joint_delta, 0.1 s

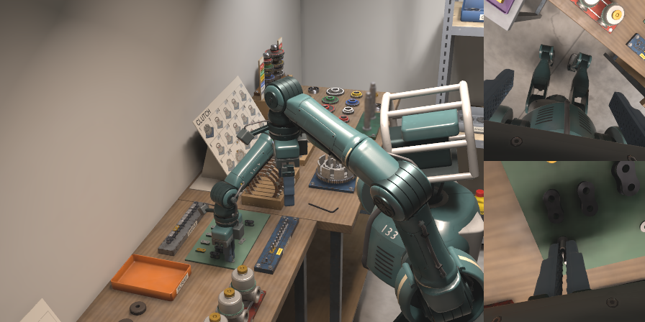R joints -59 140 40 95 -66 61 -115, 490 -265 23, 0 0 -100, -44 -90 0, 6. L joints 160 10 -119 70 -24 107 -129, 348 53 441, 0 0 -100, 0 -100 0, 110. Torso joints 361. Base. Camera 448 1205 1140, -1 -88 -48, -100 4 -6

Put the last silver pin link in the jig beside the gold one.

R500500500500500500500494 B500500500
